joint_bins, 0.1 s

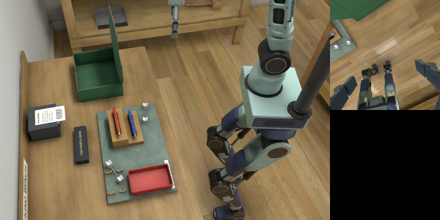R joints 3 5 -25 106 3 70 -29, 393 -180 308, 0 0 -100, 0 -100 0, 138. Torso joints 388. Base. Camera 441 935 1118, -2 -64 -77, -100 -1 3

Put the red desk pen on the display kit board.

128 128 128 128 128 128 128 255 128 133 133 128
